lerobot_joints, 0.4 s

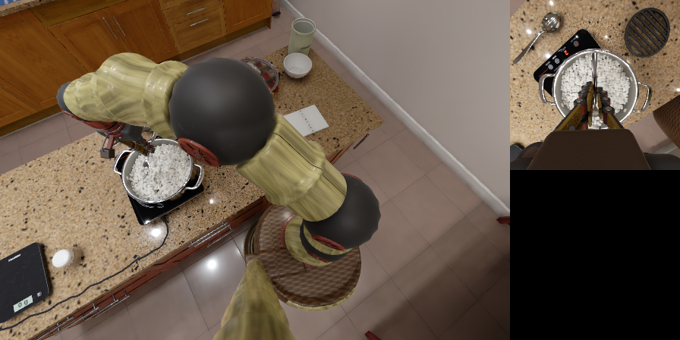R joints -56 14 29 78 -6 58 72, 406 506 220, 9 -2 -100, -23 -97 0, 7. Torso joints 298. Base. Camera 31 190 852, 36 -6 -93, -15 -99 1
{"j1.pos": -55.5, "j2.pos": 13.8, "j3.pos": 28.9, "j4.pos": 77.6, "j5.pos": -5.7, "j6.pos": 57.6, "j7.pos": 71.8, "grip.pos": 5, "t1.pos": 297.8, "forward.pos": 0.0, "left.pos": 0.0, "turn_left.pos": 0.0}

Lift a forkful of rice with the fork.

{"j1.pos": -55.3, "j2.pos": 13.4, "j3.pos": 27.4, "j4.pos": 76.6, "j5.pos": -5.6, "j6.pos": 60.6, "j7.pos": 71.3, "grip.pos": 0, "t1.pos": 297.8, "forward.pos": 0.0, "left.pos": 0.0, "turn_left.pos": 0.0}
